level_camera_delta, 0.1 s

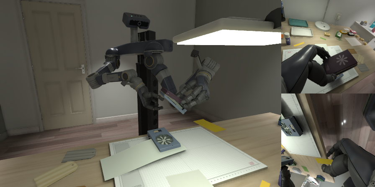R 94 191 666, 85 10 -51, -10 99 3, 15, tips 15 26 124, 15 67 126, 6 43 74, -10 40 66, -21 39 59. L 148 136 512, -81 58 -9, -16 -8 98, 49, tips 16 -16 124, 24 -80 125, 6 -80 125, -10 -43 56, -22 -42 51. Camera 1024, -1 20 98, 100 3 0

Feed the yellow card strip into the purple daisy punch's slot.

R538526517500500497499t500501500i499500500m500500501r500500501l500500500 L517503491502496481485t504457485i498524495m499523493r500500500l501501501
